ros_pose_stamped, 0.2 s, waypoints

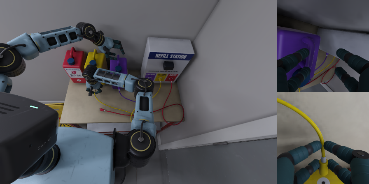R 462 14 50, 4 9 -100, 6 99 9, 2, tips 19 -9 128, 19 9 128, -19 14 129, -19 -12 130. L 597 -145 275, 18 -61 -77, 22 -74 64, 44, tips 19 30 131, 19 -30 131, -19 -30 131, -19 30 131. Base. Camera 56 -185 841, 45 -11 -89, -3 -99 11
right_pose: {position: {x: 0.4620, y: 0.0139, z: 0.0499}, orientation: {x: 0.032, y: 0.998, z: 0.043, w: 0.020}}
right_gripper: {position: 0.0020}
right_thumb: {thumb_x: 0.0190, thumb_y: -0.0094, thumb_z: 0.1283}
right_index: {index_x: 0.0186, index_y: 0.0088, index_z: 0.1282}
right_middle: {middle_x: -0.0186, middle_y: 0.0138, middle_z: 0.1295}
right_ring: {ring_x: -0.0186, ring_y: -0.0117, ring_z: 0.1295}
left_pose: {position: {x: 0.5970, y: -0.1446, z: 0.2753}, orientation: {x: 0.931, y: 0.134, z: 0.050, w: 0.337}}
left_gripper: {position: 0.0437}
left_thumb: {thumb_x: 0.0186, thumb_y: 0.0297, thumb_z: 0.1309}
left_index: {index_x: 0.0186, index_y: -0.0302, index_z: 0.1309}
left_middle: {middle_x: -0.0186, middle_y: -0.0302, middle_z: 0.1309}
left_ring: {ring_x: -0.0186, ring_y: 0.0296, ring_z: 0.1311}
base: {forward: 0.0000, left: 0.0000, turn_left: 0.000}

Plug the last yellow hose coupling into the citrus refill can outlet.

right_pose: {position: {x: 0.4817, y: 0.0124, z: 0.0505}, orientation: {x: 0.032, y: 0.998, z: 0.044, w: 0.020}}
right_gripper: {position: 0.0000}
right_thumb: {thumb_x: 0.0181, thumb_y: 0.0194, thumb_z: 0.1084}
right_index: {index_x: 0.0186, index_y: -0.0311, index_z: 0.0933}
right_middle: {middle_x: -0.0186, middle_y: -0.0316, middle_z: 0.0917}
right_ring: {ring_x: -0.0186, ring_y: 0.0322, ring_z: 0.0906}
left_pose: {position: {x: 0.5969, y: -0.1446, z: 0.2752}, orientation: {x: 0.931, y: 0.134, z: 0.050, w: 0.336}}
left_gripper: {position: 0.0441}
left_thumb: {thumb_x: 0.0186, thumb_y: 0.0295, thumb_z: 0.1312}
left_index: {index_x: 0.0186, index_y: -0.0298, index_z: 0.1309}
left_middle: {middle_x: -0.0186, middle_y: -0.0303, middle_z: 0.1309}
left_ring: {ring_x: -0.0186, ring_y: 0.0299, ring_z: 0.1311}
base: {forward: 0.0001, left: 0.0000, turn_left: 0.000}
